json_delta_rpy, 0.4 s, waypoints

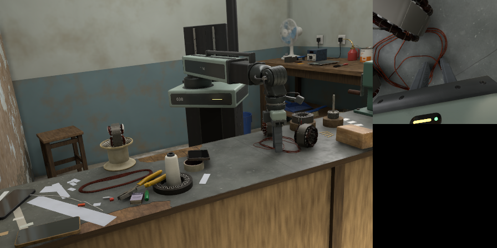R 483 459 13, -1 3 -100, 94 33 0, 28. Camera 1645 630 454, -88 -39 -28, -38 92 -9

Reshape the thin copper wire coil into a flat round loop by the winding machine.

{"arm": {"position": {"x": 1.4, "y": -36.3, "z": -0.1}, "rotation": {"roll": 0.2, "pitch": 0.0, "yaw": -23.5}}}
